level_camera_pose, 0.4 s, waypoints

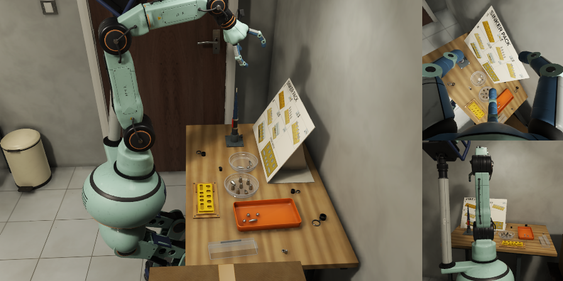R 146 523 1358, 53 80 28, 53 -6 -84, 104, tips 0 -63 147, 50 29 147, -50 29 147. Base. Camera 987, 0 56 83, 100 0 0
R536631590553580528553494416104t500500500i500500500m500500500 B500500500

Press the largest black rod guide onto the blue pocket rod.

R554642576547585523559489420073t500513500i484490500m516490500
